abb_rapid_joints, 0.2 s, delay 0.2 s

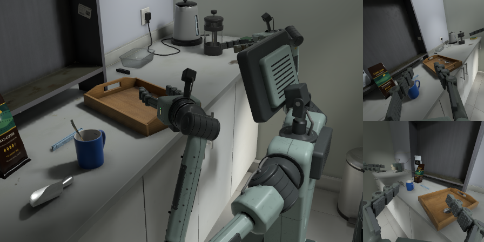R joints 40 64 37 136 -72 76 33, 365 -229 263, 73 68 -7, 65 -73 -20, 116. L joints 47 65 27 135 -77 75 18, 382 217 270, 75 -66 -8, -66 -75 -10, 58. Torso joints 210. Camera -94 1061 666, 39 -81 -44, -90 -43 -1
T_ROB_R: MoveAbsJ [39.9,64.0,36.8,135.8,-72.3,76.2,32.5], vmax, fine, tool0;
T_ROB_R: g_MoveTo 116.0;
T_ROB_L: MoveAbsJ [47.4,64.8,27.0,135.5,-77.1,74.9,18.3], vmax, fine, tool0;
T_ROB_L: g_MoveTo 57.7;
Set_torso [210.3];

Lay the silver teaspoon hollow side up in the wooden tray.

T_ROB_R: MoveAbsJ [40.0,64.0,36.7,135.6,-72.2,76.2,32.4], vmax, fine, tool0;
T_ROB_L: MoveAbsJ [55.8,65.3,2.5,128.2,-88.4,66.6,13.7], vmax, fine, tool0;
T_ROB_L: g_MoveTo 30.3;
Set_torso [209.4];
